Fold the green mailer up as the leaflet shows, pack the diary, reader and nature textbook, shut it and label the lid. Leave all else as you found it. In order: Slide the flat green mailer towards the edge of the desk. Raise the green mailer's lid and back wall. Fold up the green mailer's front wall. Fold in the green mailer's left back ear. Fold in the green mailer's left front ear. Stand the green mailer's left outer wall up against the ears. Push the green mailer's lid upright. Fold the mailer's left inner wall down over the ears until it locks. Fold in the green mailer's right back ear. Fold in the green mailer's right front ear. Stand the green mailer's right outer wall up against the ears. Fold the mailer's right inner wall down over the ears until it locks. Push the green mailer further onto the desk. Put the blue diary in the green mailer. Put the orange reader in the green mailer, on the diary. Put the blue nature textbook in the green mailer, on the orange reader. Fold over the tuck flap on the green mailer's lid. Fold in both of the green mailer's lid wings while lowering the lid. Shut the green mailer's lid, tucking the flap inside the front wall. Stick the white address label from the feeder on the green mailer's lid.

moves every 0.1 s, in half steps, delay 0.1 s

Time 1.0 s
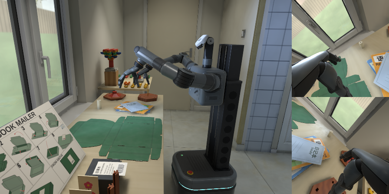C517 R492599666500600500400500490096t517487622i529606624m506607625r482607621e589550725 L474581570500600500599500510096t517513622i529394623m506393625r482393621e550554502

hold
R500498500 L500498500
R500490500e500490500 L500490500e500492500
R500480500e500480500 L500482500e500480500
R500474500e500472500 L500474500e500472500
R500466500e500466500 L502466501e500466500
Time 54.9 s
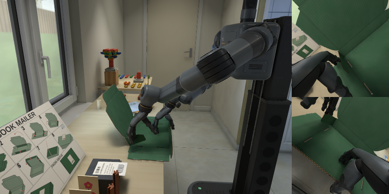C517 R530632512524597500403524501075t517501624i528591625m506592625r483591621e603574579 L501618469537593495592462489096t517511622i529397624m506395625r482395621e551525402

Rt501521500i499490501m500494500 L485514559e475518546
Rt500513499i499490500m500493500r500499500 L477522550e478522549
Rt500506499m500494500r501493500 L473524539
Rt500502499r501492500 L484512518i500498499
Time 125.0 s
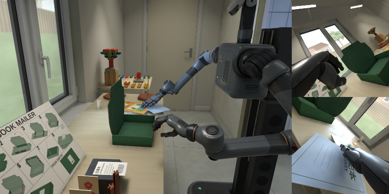C517 R520641620493600499405493469029t558603574i533643596m506654600r478645596e614540626 L518597438437564544552577463020t517471623i525435625m506435624r486435621e644576399

hold
R515518496m500490510
R529520495r501492508
R542520494i500499501
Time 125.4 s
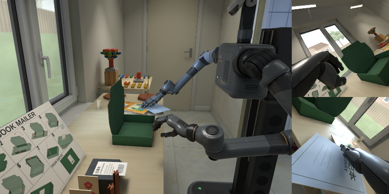C517 R521641620493600499405493469029t558603574i533643596m506653601r478644597e614540626 L518597438437564544552577463020t517471623i525435625m506435624r486435621e644576399

R549520495m500490510
R546514495r501492509
R528496496
R511474496i500500501m500490510
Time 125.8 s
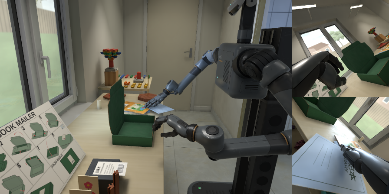C517 R528640619494600499405494469027t558603574i533642597m506651603r478642599e620537627 L518597438437564544552577463020t517471623i525435625m506435624r486435621e644576399

R521456496i500501500m500492508r501493507
R539444492m500494505r501495505
R547452488i500500499m500503498r500501498
R544466488i500502498m500508492r499505495
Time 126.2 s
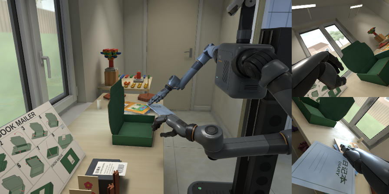C517 R533631619497600499405497469023t558603574i533643597m506643611r479635606e622527627 L517597438438564544552577463020t517471623i525435625m506435624r486435621e644576399

R532478491m500509491r499506494
R514490495i500501498r499506493
R504498498i500502498m500503497
R501500498
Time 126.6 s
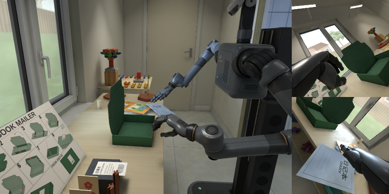C517 R539627618497600499405497469028t558603574i533642598m506652602r478642599e627520626 L517597438438564544552577463020t517471623i525435625m506435624r486435621e644576399

Ri500501498
Rt502499500i500498502
Rt517484509i499491509m500495505r500499502
Rt522456528i498481517m500483514r501491509
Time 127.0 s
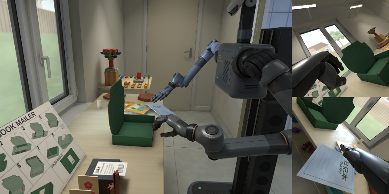C517 R539627617497600499405497469028t559602574i533640601m506653602r478644597e627520626 L517597438438564544552577463020t517471623i525435625m506435624r486435621e644576399

Rt503427543i497475518m500469519r502483515
Rt462410542i497477514m500467516r503468520
Rt445425524i498484508m500471510
Rt451454506m500483504r502481509
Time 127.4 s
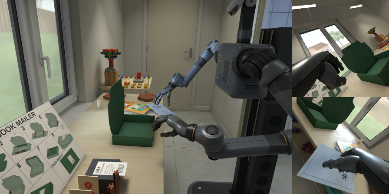C517 R539627617497600499405497469077t557522622i530611621m506619622r481620616e627520626 L517597438438564544552577463020t517471623i525435625m506435624r486435621e644576399

Rt474477497
Rt487490497
hold
hold
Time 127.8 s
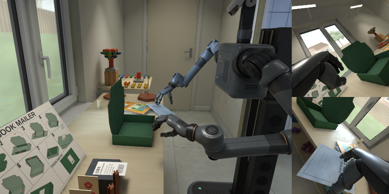C517 R539627617497600499405497469096t518488622i529606623m506607624r482607621e627520626 L517597438438564544552577463020t517471623i525435625m506435624r486435621e644576399

hold
R504502498498500506500t500504501i500495501m500495500r500495500
R510504500494500515500t500510501i499490501m500489500r501489500
R518506503492500524500t500510501i499488501m500488500r501488500
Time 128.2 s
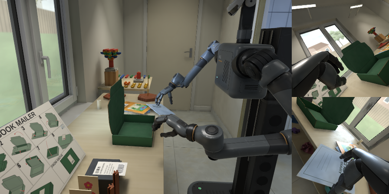C517 R539627617494600498405494469096t517490623i529603624m506604624r482604621e629522626 L517597438438564544552577463020t517471623i525435625m506435624r486435621e644576399

R521508506491502528500t500512500i499487500m500488500r501489500
R522508504490502533500t500513500i499488500m500488500r501488500
R522508501490500533500t500514500i499488500m500488500r501488500
R521508498490500533500t500514500i499488500m500488500r501489500
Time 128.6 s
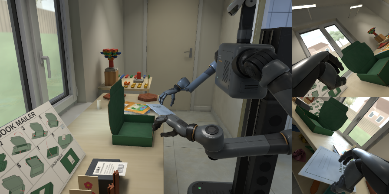C517 R543629617472596490409471471066t517505623i527587625m506589624r484589621e647538621 L517597438438564544552577463020t517471623i525435625m506435624r486435621e644576399

R520508497490500533500t500513500i499488500m500488500r501488500
R520508497489500532500t500511500i499488500m500488500r501488500
R518508499489500532500t500509500i500495500m500489500r501488500
R520508500489500532500t500507500i499495500m500495500r500495500
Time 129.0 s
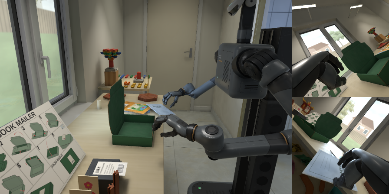C517 R547630616450585483419447474037t517520623i526572625m506574625r485574621e658555610 L517597438438564544552577463020t517471623i525435625m506435624r486435621e644576399

R518508499489500532500t500502500i500497500m500496500r500496500
R518508499490500533500t500502500
R520510497490498533500t500505499i500496499m500497499
R520510497489498532500t500501500i500499500m500499500
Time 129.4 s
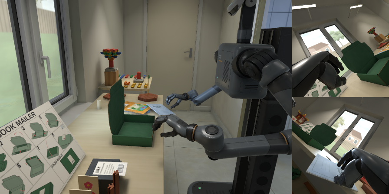C517 R551632615428565475438424479027t517525623i525568625m506568624r486568621e660568599 L517597438438564544552577463020t517471623i525435625m506435624r486435621e644576399

R518510499489500532500t500505499i500496499m500498499
R517510498489500532500t500499501i500501501m500500501
R517510498489500532500i500501500
R517510498489500532500
